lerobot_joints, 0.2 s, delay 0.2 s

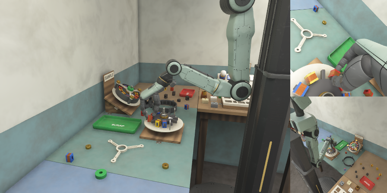R joints -15 -14 129 0 -82 1, 434 114 99, -6 -1 -100, 97 24 -6, 6, tips 19 39 148, 21 74 150, 8 54 75, -14 51 67. Torso joints 714. Base. Camera 204 1029 512, 26 -91 -32, -96 -27 0
{"j1.pos": -15.1, "j2.pos": -14.1, "j3.pos": 129.4, "j4.pos": -0.5, "j5.pos": -81.7, "j6.pos": 1.0, "grip.pos": 5, "thumb_x.pos": 19.0, "thumb_y.pos": 38.9, "thumb_z.pos": 148.3, "index_x.pos": 20.9, "index_y.pos": 74.2, "index_z.pos": 150.3, "middle_x.pos": 8.5, "middle_y.pos": 53.8, "middle_z.pos": 75.2, "ring_x.pos": -13.6, "ring_y.pos": 51.5, "ring_z.pos": 67.0, "t1.pos": 713.8, "forward.pos": 0.0, "left.pos": 0.0, "turn_left.pos": 0.0}

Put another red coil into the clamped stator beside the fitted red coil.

{"j1.pos": -15.1, "j2.pos": -16.1, "j3.pos": 130.3, "j4.pos": -0.6, "j5.pos": -80.1, "j6.pos": 0.9, "grip.pos": 0, "thumb_x.pos": 19.0, "thumb_y.pos": 43.2, "thumb_z.pos": 147.0, "index_x.pos": 21.9, "index_y.pos": 66.1, "index_z.pos": 148.2, "middle_x.pos": 8.5, "middle_y.pos": 53.5, "middle_z.pos": 76.0, "ring_x.pos": -13.6, "ring_y.pos": 51.5, "ring_z.pos": 66.9, "t1.pos": 713.6, "forward.pos": 0.0, "left.pos": 0.0, "turn_left.pos": 0.0}
